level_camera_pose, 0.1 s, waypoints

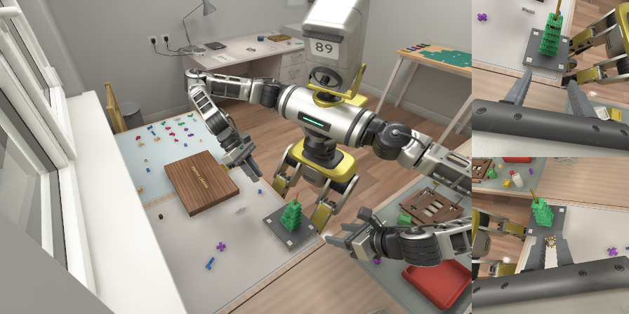R 65 547 528, 59 71 -39, -55 0 -83, 17. L 288 603 357, -40 71 58, 82 0 57, 60. Base. Camera 759, 0 66 75, 100 0 0
R516637382559571461445500417017 L572651339460571558582500557060 B500500500

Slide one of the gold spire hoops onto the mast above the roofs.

R529636377562570464450500413010 L572651339459571558582500558060
